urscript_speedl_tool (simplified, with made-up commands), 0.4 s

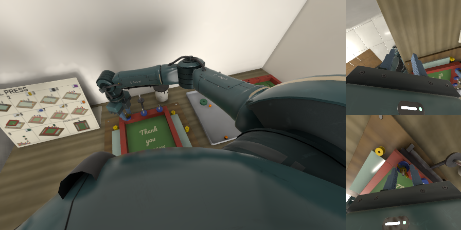R -238 472 356, 0 100 1, 28 -1 96, 34. L -449 328 -7, 0 100 -1, 24 1 97, 45. Base. Head -31 53. Camera 1365, 0 80 60, 100 0 0

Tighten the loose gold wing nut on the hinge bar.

right: speedl(in_tool([0.000, 0.000, 0.000, 0.00, 0.00, 0.01]), a=5)
right: rq_move(255)
left: speedl(in_tool([0.000, 0.000, 0.000, 0.00, 0.00, 0.00]), a=5)
left: rq_move(150)
set_base([0.000, 0.000, 0.000])
set_head([0.00, 0.00])
